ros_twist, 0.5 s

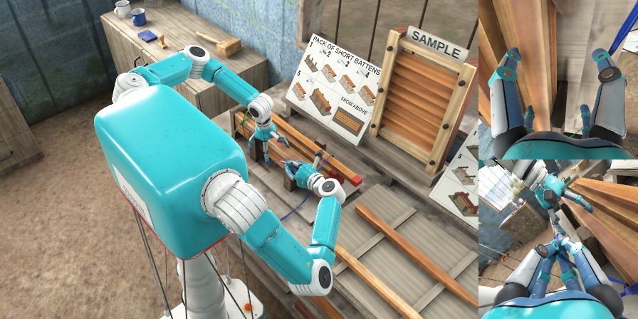R 400 -53 1017, 8 97 -24, 15 -25 -96, 0, tips 0 -4 125, 7 0 126, 0 4 127, -7 0 127. L 448 115 953, 15 0 -99, -70 -70 -10, 126, tips 0 69 124, 70 0 123, 0 -71 123, -69 0 124. Base. Camera -320 -792 2093, 40 58 -71, 79 -62 -6

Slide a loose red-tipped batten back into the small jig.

right_twist: {linear: {x: 0.000, y: 0.000, z: 0.000}, angular: {x: 0.00, y: 0.00, z: 0.00}}
right_gripper: {position: 0.000}
right_thumb: {thumb_x: 0.000, thumb_y: 0.000, thumb_z: 0.000}
right_index: {index_x: 0.000, index_y: 0.000, index_z: 0.000}
right_middle: {middle_x: 0.000, middle_y: 0.000, middle_z: 0.000}
right_ring: {ring_x: 0.000, ring_y: 0.000, ring_z: 0.000}
left_twist: {linear: {x: 0.013, y: 0.000, z: 0.019}, angular: {x: 0.00, y: 0.00, z: 0.00}}
left_gripper: {position: 0.122}
left_thumb: {thumb_x: 0.000, thumb_y: 0.000, thumb_z: 0.000}
left_index: {index_x: -0.003, index_y: 0.000, index_z: 0.001}
left_middle: {middle_x: 0.000, middle_y: 0.005, middle_z: 0.001}
left_ring: {ring_x: 0.000, ring_y: 0.000, ring_z: 0.000}
cmd_vel: {linear: {x: 0.000, y: 0.000}, angular: {z: 0.000}}
